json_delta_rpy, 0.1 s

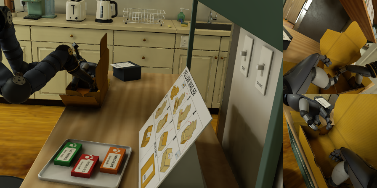R 494 22 882, -11 -3 -99, 86 50 -11, 66, tips 15 7 124, 21 87 125, 4 88 125, -12 88 122, -28 90 109. L 508 157 934, 1 -97 -23, -99 1 -13, 44, tips 24 -24 124, 24 -83 125, 9 -82 125, -9 -40 58, -21 -40 53. Base. Camera 752 -1355 1425, 1 94 -35, 100 1 5

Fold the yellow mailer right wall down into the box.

{"right": {"grip": 0.78}, "left": {"position": {"x": 1.0, "y": -0.5, "z": -0.2}, "rotation": {"roll": 0.1, "pitch": -0.3, "yaw": 0.1}, "grip": 0.64, "thumb": {"thumb_x": 0.0, "thumb_y": 1.4, "thumb_z": 0.1}, "little": {"little_x": -0.3, "little_y": -0.9, "little_z": 0.3}}}
